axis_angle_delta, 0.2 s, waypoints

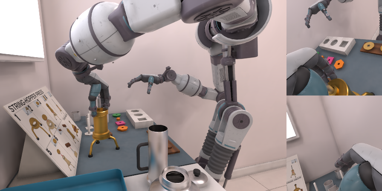R 472 -78 1030, 38 76 -53, 92 -25 30, 119, tips 21 -14 152, 30 130 154, 6 130 155. L 560 352 1001, 1 0 -100, 11 99 0, 61, tips 22 -16 153, 30 -99 155, 6 -96 154. Base. Camera 261 1010 1192, 16 -97 -19, -99 -17 -1

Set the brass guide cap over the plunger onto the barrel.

right position: 0.0 -0.1 0.0; rotation: 0.89 0.20 0.41 0.1; thumb: 0.0 0.0 0.0; index: 0.0 0.0 0.0; middle: 0.0 0.0 0.0
left position: 0.0 -0.3 0.2; rotation: 0.01 0.02 -1.00 30.0; gripper: 4.6; thumb: -0.1 -0.5 0.0; index: 0.0 0.3 0.0; middle: 0.0 0.2 0.0
base: 0.0 0.0 0.0
